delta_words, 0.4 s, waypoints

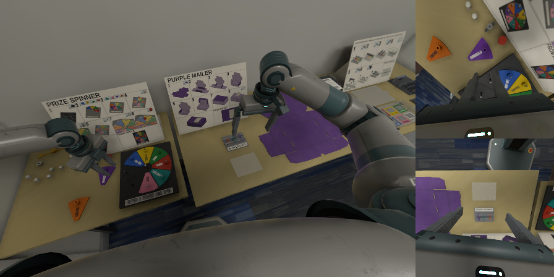R 172 498 371, 0 100 0, -99 0 -17, 128. L -420 632 265, 0 100 -1, 23 1 97, 36. Base. Camera 1517, 0 83 55, 100 0 0

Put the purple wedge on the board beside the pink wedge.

R right 0 L left 66 down 12 away 25 cw 2 open 1 B500500500
